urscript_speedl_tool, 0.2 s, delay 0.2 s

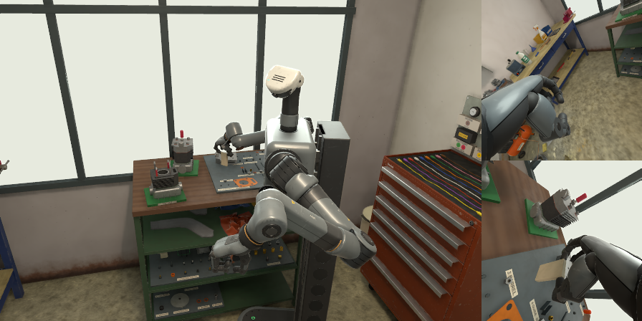R -68 801 1765, 21 93 29, -73 -5 69, 19, tips 16 22 107, 26 70 108, 6 45 64, -13 42 57. L -20 673 739, 0 100 0, 97 0 -25, 10, tips 18 -28 107, 26 -65 109, 6 -44 75, -13 -40 67. Camera 957, 1 43 90, 100 -2 0

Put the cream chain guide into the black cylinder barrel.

speedl(in_tool([0.103, 0.078, -0.074, -0.42, 0.11, -1.17]), a=5) # right
rq_move(244) # right
set_thumb([0.000, 0.000, 0.000]) # right
set_index([0.000, 0.000, 0.000]) # right
set_middle([0.000, 0.000, 0.000]) # right
set_ring([0.000, 0.000, 0.000]) # right
speedl(in_tool([0.000, 0.000, 0.000, 0.00, 0.00, 0.00]), a=5) # left
rq_move(228) # left
set_thumb([0.000, 0.000, 0.000]) # left
set_index([0.000, 0.000, 0.000]) # left
set_middle([0.000, 0.000, 0.000]) # left
set_ring([0.000, 0.000, 0.000]) # left
